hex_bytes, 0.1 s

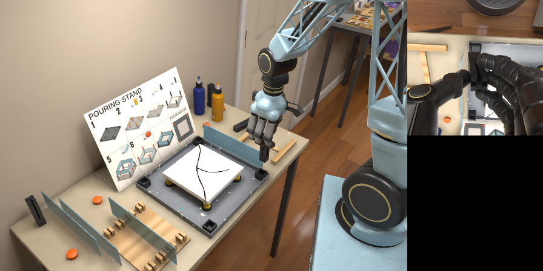R 205 702 878, 1 100 2, -64 2 -77, 18, tips 0 -18 175, 30 12 176, 0 24 179, -30 12 176. Base. Camera 897, 0 62 78, 100 0 0

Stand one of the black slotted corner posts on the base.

7FC805885800800800FA2800800800800800800800800800800800800800800800
